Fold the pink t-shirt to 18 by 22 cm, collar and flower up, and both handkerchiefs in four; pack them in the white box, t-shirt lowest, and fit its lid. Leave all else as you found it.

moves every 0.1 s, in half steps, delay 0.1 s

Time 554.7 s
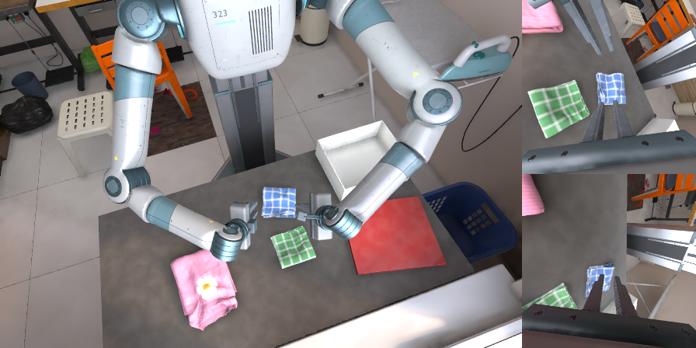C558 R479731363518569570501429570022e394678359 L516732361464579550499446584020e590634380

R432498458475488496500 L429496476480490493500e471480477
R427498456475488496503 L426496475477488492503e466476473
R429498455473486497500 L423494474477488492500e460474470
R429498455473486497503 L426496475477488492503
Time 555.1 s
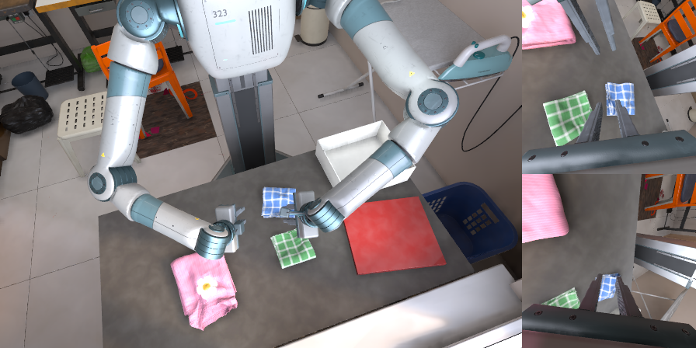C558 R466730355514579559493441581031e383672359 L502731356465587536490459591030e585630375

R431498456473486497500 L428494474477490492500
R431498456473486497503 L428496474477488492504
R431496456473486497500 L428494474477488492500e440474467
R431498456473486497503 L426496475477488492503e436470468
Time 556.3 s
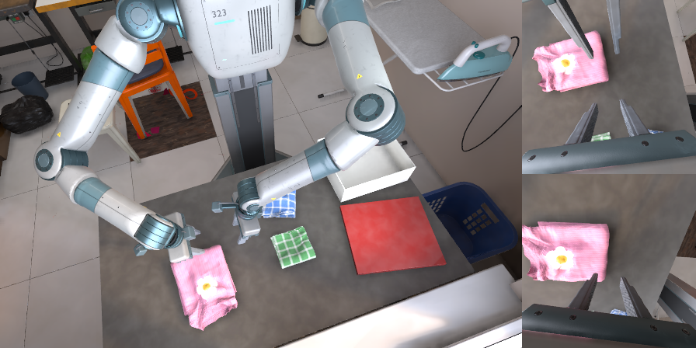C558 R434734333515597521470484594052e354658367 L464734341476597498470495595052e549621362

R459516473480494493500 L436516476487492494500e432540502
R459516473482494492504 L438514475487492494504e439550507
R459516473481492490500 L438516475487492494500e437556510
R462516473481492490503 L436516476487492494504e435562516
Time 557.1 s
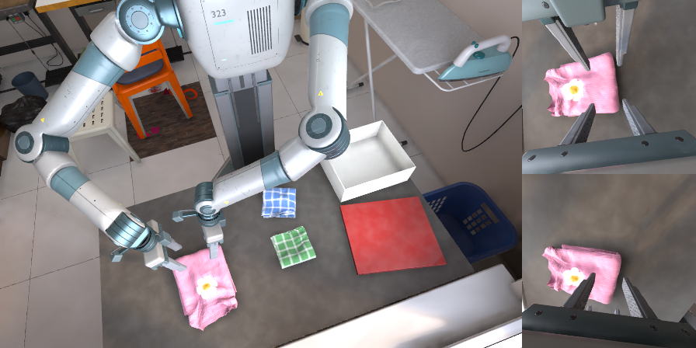C558 R419740323524597500462509592063e342652377 L442740332485597483462510592064e526639366

hold
hold
R502498503
hold
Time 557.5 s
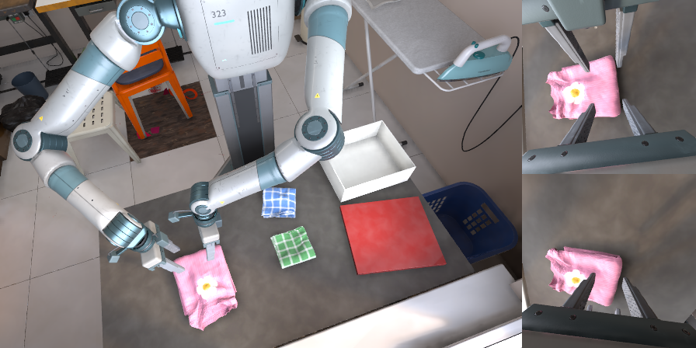C558 R419740322525597500461510592063e341652377 L441740331485597482462511592064e526639366

hold
R502498503 L502498503
R503498505
hold
hold
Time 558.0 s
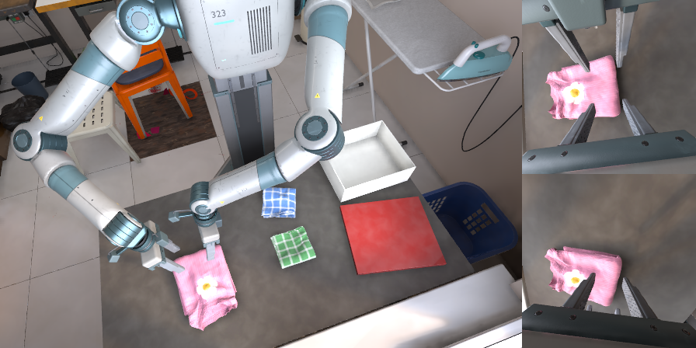C558 R419740322525597500461510592063e341652378 L441740331485597482462511592064e526639366

hold
R500504504489500497497 L499504507491500496496e492516507
R498512508480500493493 L499512510482500492492e487532514
R497516511473500490500 L496518514473500490500e484546521
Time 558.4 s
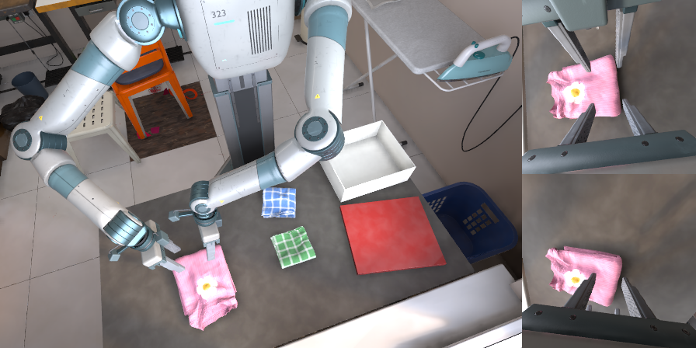C558 R419742323526596495462516591056e340651380 L441742332487597478462516591056e525642367

R495516512473500488496 L495516512471500489496e482552524
R497518511472500486500 L497518511470500487500e479558528
R497518511470500487496 L499518510471500489496e478560531
R499518510471500489500 L499518510471500489500e478562533
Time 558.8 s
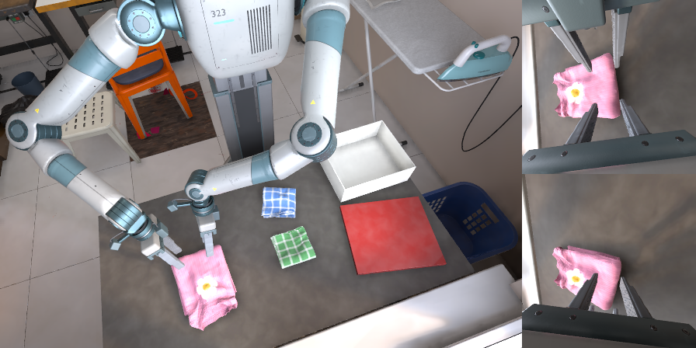C558 R418745324533592480463532587048e335650386 L440745334493593463464532588048e523648370

R499516510473500490500 L499516510473500490500e477560536
R500518509482500492500 L498518508480500493500e482552533
R500520504 L499520503e488542527
R503522501 L501522502e491534521
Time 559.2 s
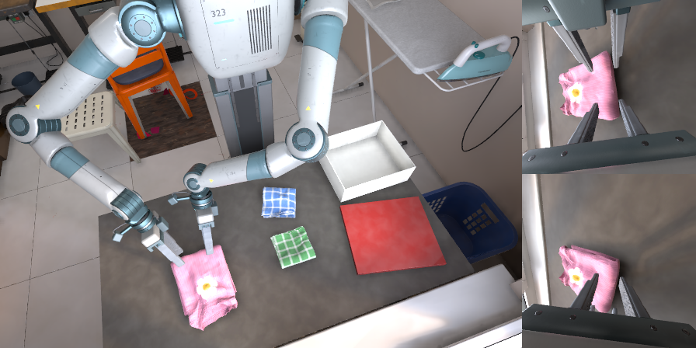C558 R418749326538586467466546582048e332651393 L440749335498586450466547582048e520661377

R503524501500500500497 L503522501e495530519
R501522502 L503522501e493524516
R501520502 L503520501500500500500
R501512502 L503514501
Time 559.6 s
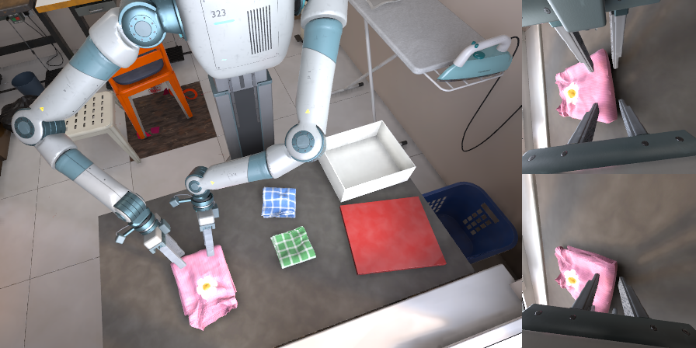C558 R418753325538586467466546582045e333653394 L440753334499586450466547581048e520664379

R501506502498500501495 L501506502500500500493
R502500499 L502502499
R503500498500500500495 L502500499500500500495
R502500496 L503500498
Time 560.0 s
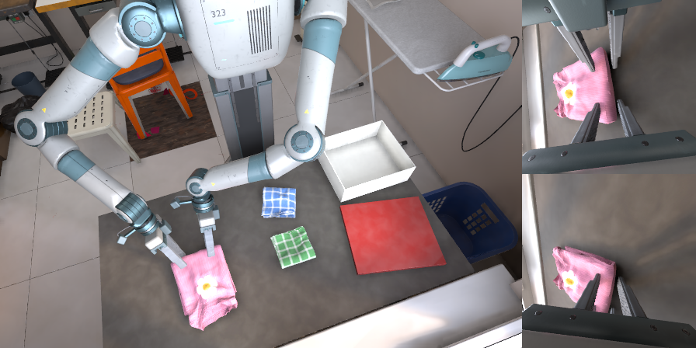C558 R418754325538586467465547581035e334655394 L440754334499586450466547582036e520665380

R503500498500500500495 L503500498500500500494
R503500498 L502500496
R503500498500500500495 L502500496498500501495
R503500498 L502500496
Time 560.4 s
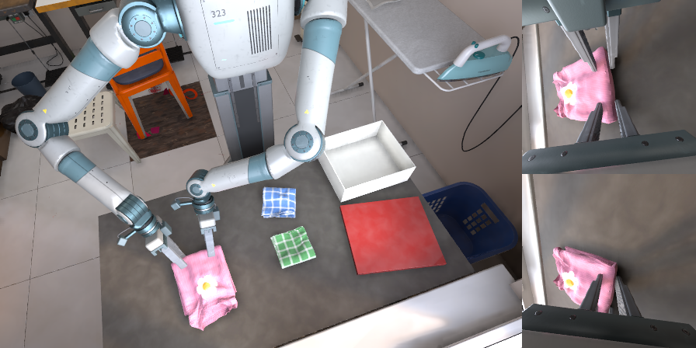C558 R418755324538586467465547581026e335655393 L440755333499586450466547582025e520665380

R503502498500500500494 L505502497500500500495
R503502498 L505502497
R502502496500500500495 L503502498500500500494
R502500496 L502502496
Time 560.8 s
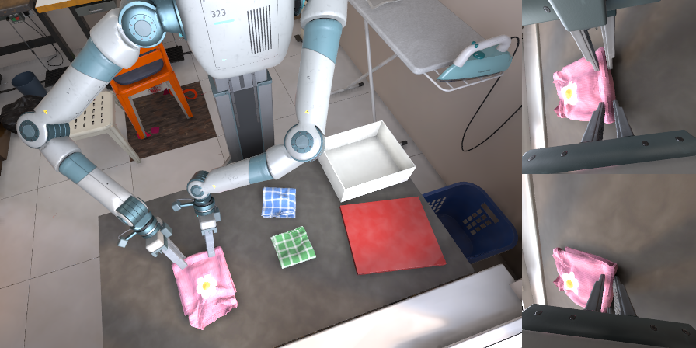C558 R419755324538586467465546582015e335656393 L441755333499586450466547582014e520666380

R502500496500502500495 L502502496500500500495
R505500497 L504502495
R505502497498500501500
L503502498
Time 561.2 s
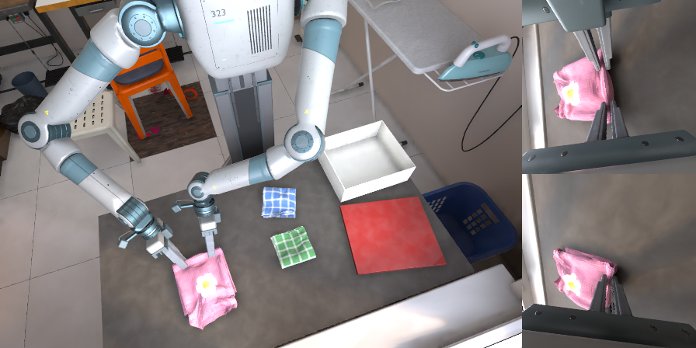C558 R419756323538586467466546582011e336657392 L441756332499586450466547582010e520666380

hold
hold
R500498500500500500497 L503500501500500500497
hold
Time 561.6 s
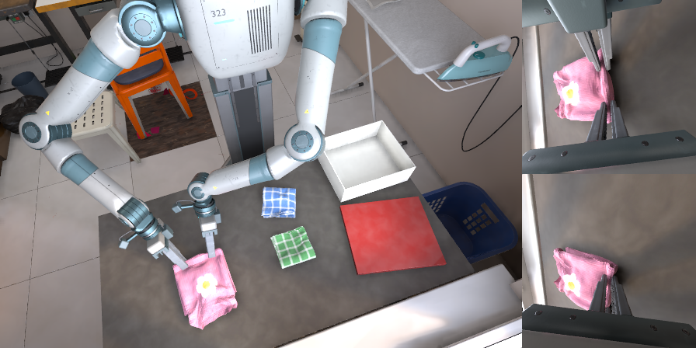C558 R419756322538586467466547581009e336657392 L441756331499586450466547582007e520666380

hold
R501500502
R501500502500500500497
R501500502500500500504
R501500502500500500490
hold
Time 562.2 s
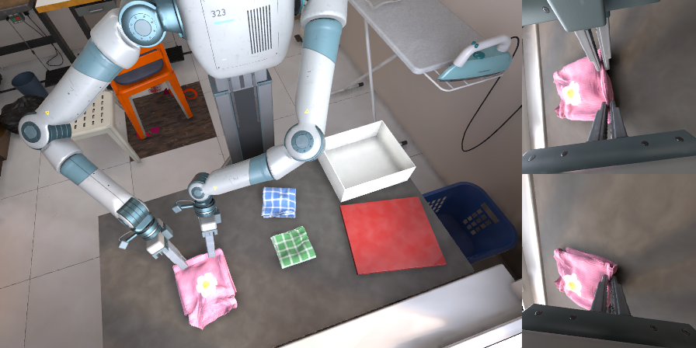C558 R419756322538586467466547581008e336657392 L441756331499586450466547582007e520666380

hold
hold
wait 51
R501488502 L503486501
R503474501501500502500 L502472499
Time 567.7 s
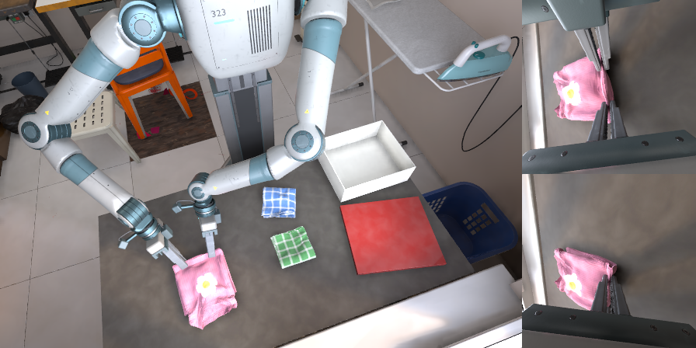C558 R419755322539586467466547581007e336656392 L441756331499586450466547582007e520665380

R502462499503500501500 L503460498503500501500
R502456496504500502500 L503454498
R502450496506500503500 L505452497506500503500
R504448495509500504500 L504448495509500504500
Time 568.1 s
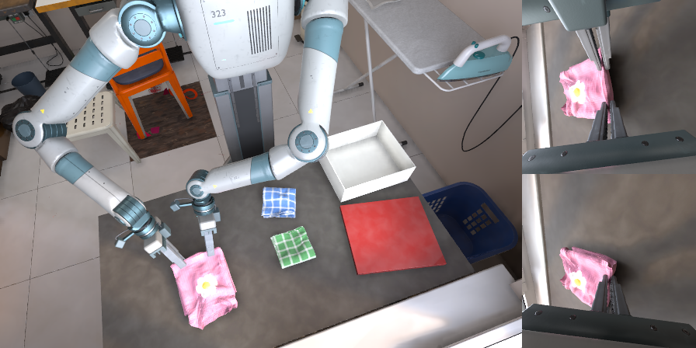C558 R420748321537587469465544583007e334653390 L442748331498587451466545583007e523662377

R506444494509500504500 L505446493510498506500
R507444492512500505500 L505444493512498505500e514464476
R505442493512500505500 L505442493512500505500
R504442491512500505500 L504442491512500505500
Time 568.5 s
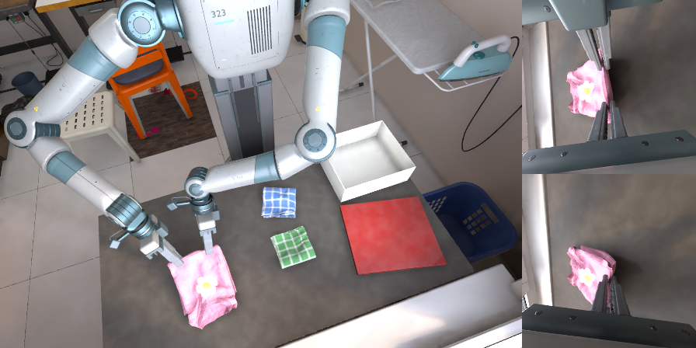C558 R420739320535590475464538585007e334648386 L442739329495590458464538585007e526656373

R505442493512500505500 L507444492512500505500
R507442492512500505500 L506444490512500505500
R507444489512500505500 L507444489512500505500
R506446487512500505500 L507446489512500505500
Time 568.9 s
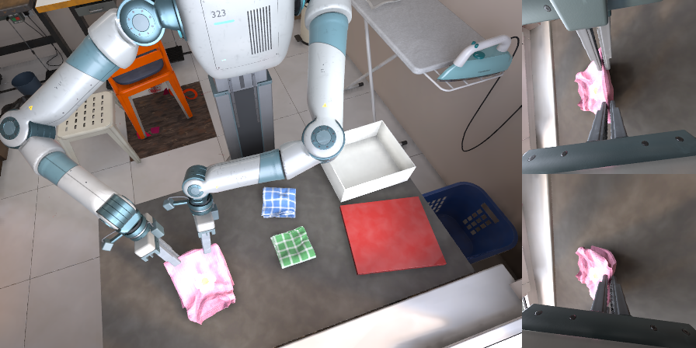C558 R421730318533593481463531588007e335646383 L443730327493593464463531588007e529652371

R508448486512500505500 L507446489512500505500
R506448487513500506500 L507448489512500505500
R507448489513500506500 L506448487512500505500
R507448489513500506500 L506448487512500505500e508466486
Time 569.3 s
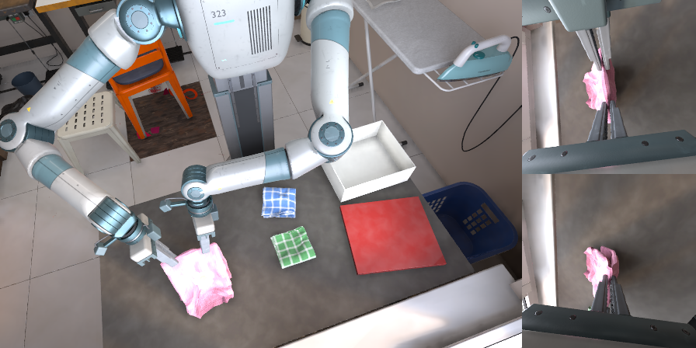C558 R422721315530595488462523590007e337644378 L444721324490595471462524590007e532647368

R509448488512500505500 L508448486512500505500
R508448486512500505500 L509448488512500505500
R506446487512500505500 L509448488512500505500
R506446490513500506500 L507446489513500506500
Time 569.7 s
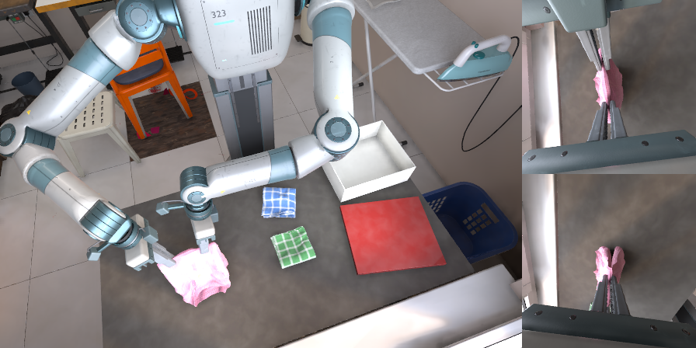C558 R423711312526596496462514591007e341643371 L446711321487597479462515591007e534640366

R507444492510500506500 L505446493512500505500
R506444494510500506500 L504444495510500506500
R502444496510500506500 L503444498509500504500
R503444498512500505500 L503442498509500504500
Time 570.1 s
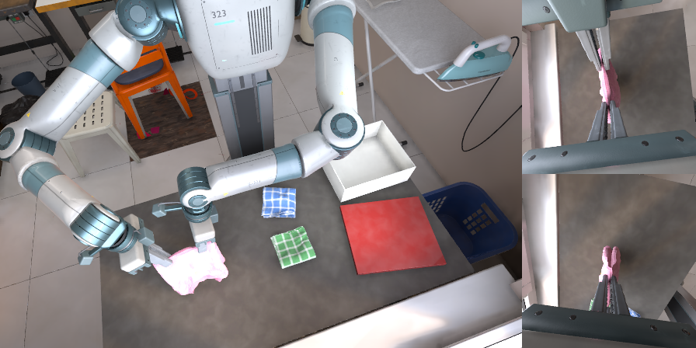C558 R424702311524597502462508592007e344641366 L446702320484598485462508592007e535636364

R503442498512500505500 L503442498511500503500
R502442499509500504500 L502444499511500503500
R502444499506500503500 L503444501506500503500
R501446502 L503446501
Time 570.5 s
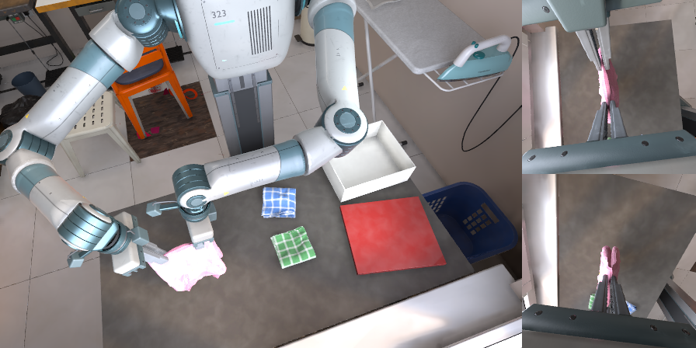C558 R424691310521597508461500592007e348638361 L446691319482598491461501592007e535630363

R502446503 L504446502e500464491
R502446503 L502446503e495464491
R502446503 L501446502
R501450502 L500450504
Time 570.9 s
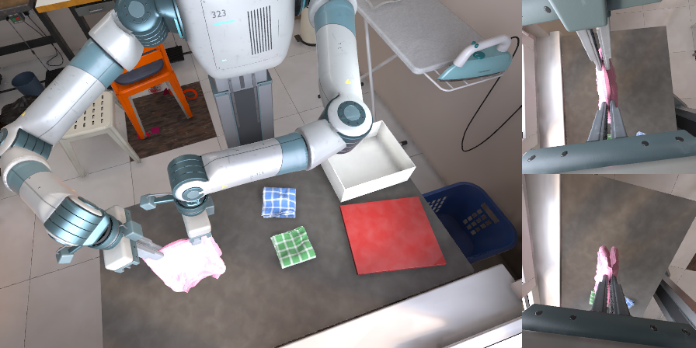C558 R424682310521597509461500592007e348634359 L447682319481598491461501592007e536625361

R501464502 L502464503
hold
hold
hold
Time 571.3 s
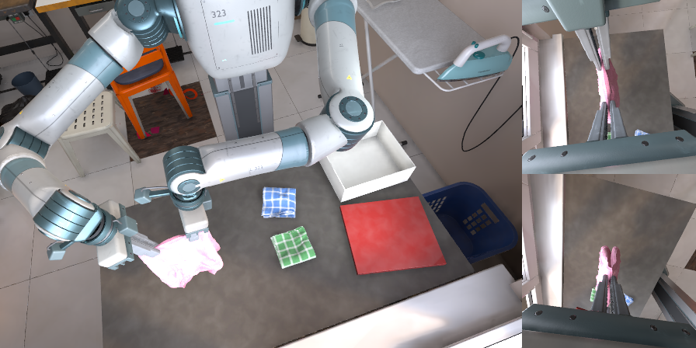C558 R424678310521597509461500592007e349633358 L447678319481598492461501592007e536622361

hold
hold
hold
hold
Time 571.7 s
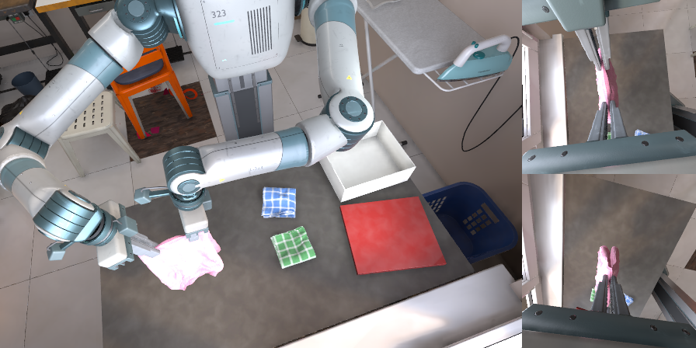C558 R424678310521597509461500592007e349633358 L447678319481598492461501592007e536622361

hold
hold
hold
hold
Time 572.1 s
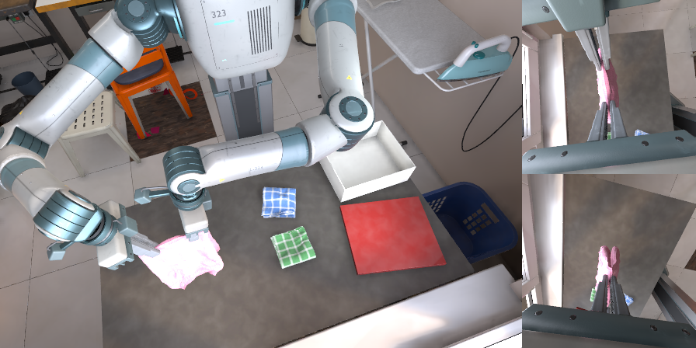C558 R424678310521597509461500592007e349633358 L447678319481598491461501592007e536622361

hold
hold
hold
hold
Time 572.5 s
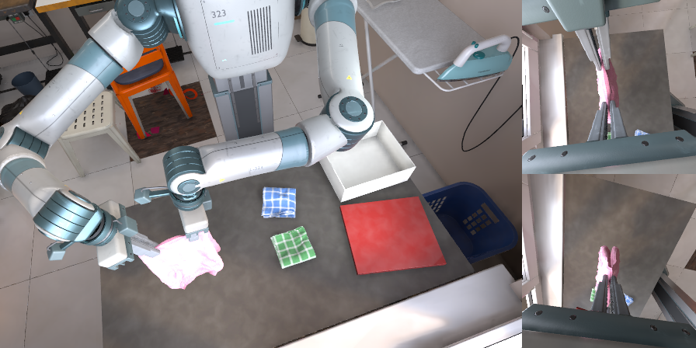C558 R424678310521597509461500592007e349633358 L447678319481598491461501592007e536622361

hold
B500499501
B500499507
B501500517
B501500528
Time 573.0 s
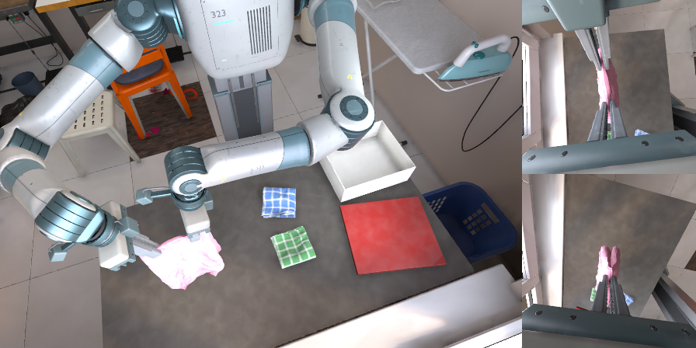C558 R426678309521597509460500592007e349633357 L448678318481598491460501592007e536622361

B502499537
B502499546
B503500553
B503499560
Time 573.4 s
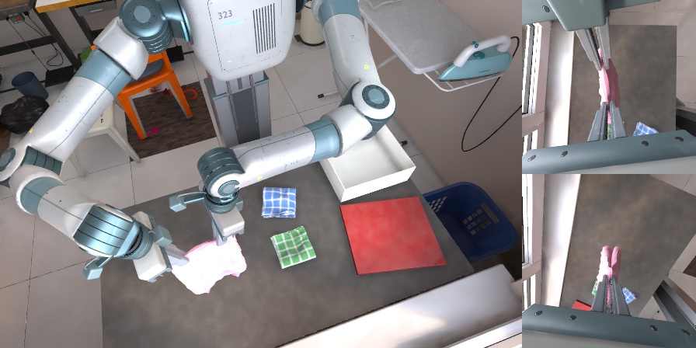C558 R446678303519597512449500586007e362633343 L467678316483598489449501586007e548622368

B503499567
B503499573
B503499576
B504499578
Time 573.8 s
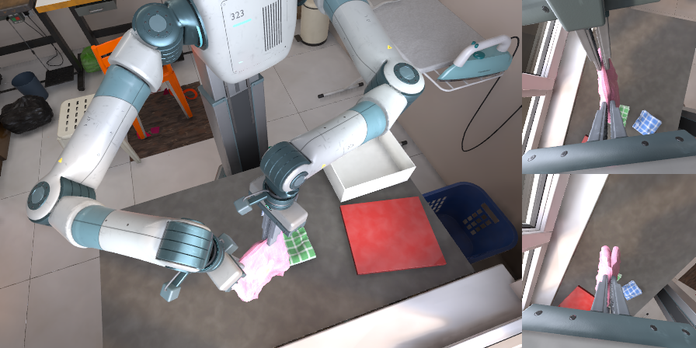C558 R481678300516597516432500574007e389633323 L498678316485598486432501574007e566622384

B504499579
B504499579
B503499578
B503499576
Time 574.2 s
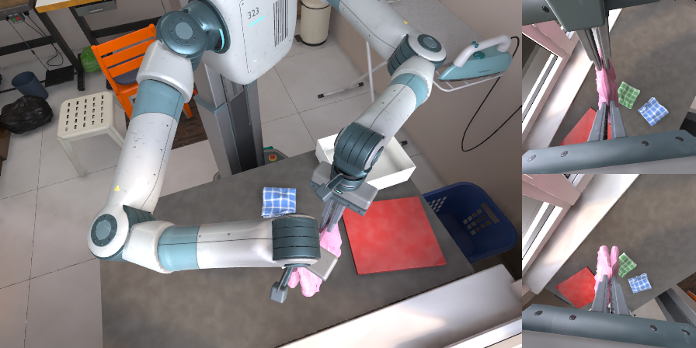C558 R525678307511597520415499553007e435633302 L538678327489598482415500553007e586622413

B503499571
B504499566
B503499559
B502499552
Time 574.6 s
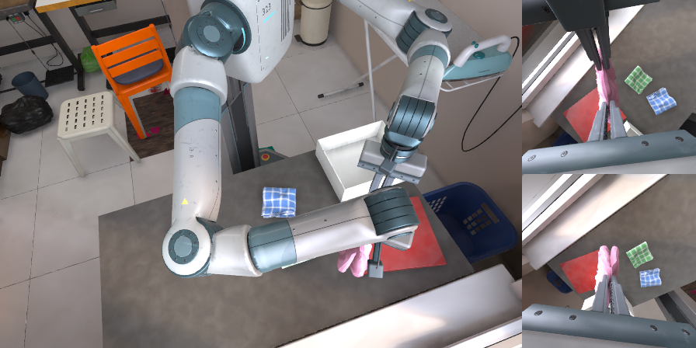C558 R557678319507597521406499535006e470633297 L565678342493598480406500535006e595622436

B502499544
B502500535
B501500525
B501500516
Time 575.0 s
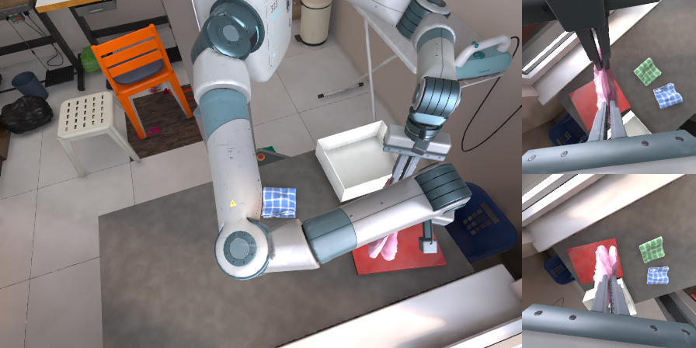C558 R571678328505597522403499525006e486633297 L577678352495598480403500525006e597622447

hold
R497498502
hold
hold
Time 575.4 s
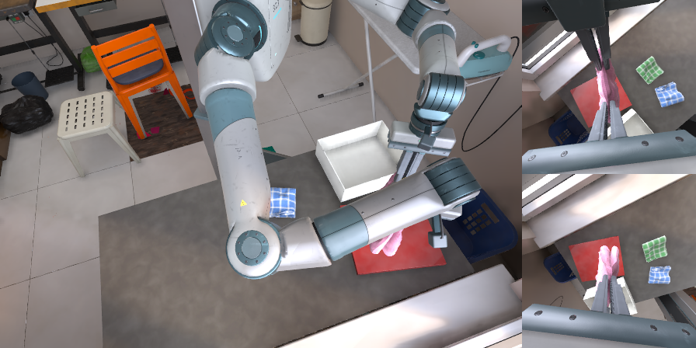C558 R574678330505597522403500523006e490633297 L580678353496598480403500523006e598622450

hold
hold
hold
hold
